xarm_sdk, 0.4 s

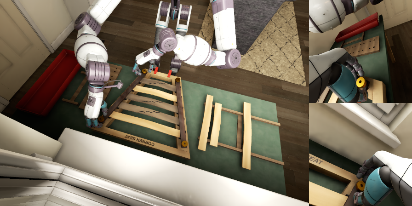R 918 -213 80, 1 0 -100, 98 -20 1, 40, tips 21 28 153, 34 89 155, 9 88 154. L 565 -80 78, 1 0 -100, -41 91 -1, 41, tips 21 -27 153, 33 -88 155, 8 -88 153. Base. Camera 1154 88 789, -47 -7 -88, -21 98 3
right.set_servo_cartesian([918.3, -213.0, 79.9, 179.7, -0.2, 78.7])
right.set_gripper_position(285)
right.move_thumb(21.0, 28.1, 152.9)
right.move_index(34.0, 88.8, 154.8)
right.move_middle(8.7, 88.2, 154.5)
left.set_servo_cartesian([565.1, -79.7, 77.9, -179.6, 0.7, -155.7])
left.set_gripper_position(291)
left.move_thumb(21.3, -27.3, 153.2)
left.move_index(33.3, -88.3, 154.7)
left.move_middle(8.4, -88.5, 153.3)
base.move(0.0, 0.0, 0.0)

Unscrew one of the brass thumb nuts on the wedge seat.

right.set_servo_cartesian([919.0, -214.0, 81.3, 179.6, -0.1, 78.7])
right.set_gripper_position(215)
right.move_thumb(20.9, 32.9, 152.9)
right.move_index(34.0, 82.8, 154.8)
right.move_middle(8.7, 83.2, 154.5)
left.set_servo_cartesian([565.0, -79.7, 80.9, -180.2, 0.3, -155.7])
left.set_gripper_position(222)
left.move_thumb(21.3, -33.3, 153.2)
left.move_index(33.3, -83.8, 154.7)
left.move_middle(9.5, -85.3, 154.2)
base.move(0.1, 0.2, 0.0)
